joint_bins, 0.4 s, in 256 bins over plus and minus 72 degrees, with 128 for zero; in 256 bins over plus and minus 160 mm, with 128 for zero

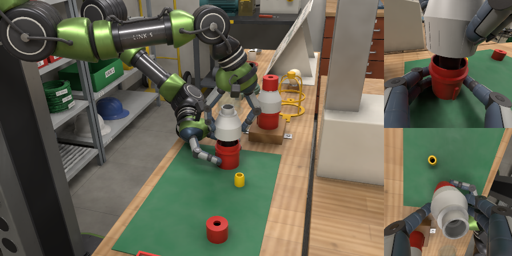R joints -29 21 73 -5 -63 -170, 569 44 107, -14 -4 -99, -93 -34 14, 55, tips 0 -36 145, 12 37 146, -12 36 146. L joints -4 3 50 97 -61 -26, 561 44 24, 87 -41 -26, -42 -91 0, 50, tips 0 33 145, 12 -34 146, -12 -34 146. Torso joints 828. Camera 789 -666 492, -36 81 -46, 92 38 -5

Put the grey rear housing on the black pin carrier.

128 129 122 128 133 129 82 128 128 128 128 128 128 128 128 128 128 128 128 128 128 128 71 128 128 128 128 128 128 128 128 128 128
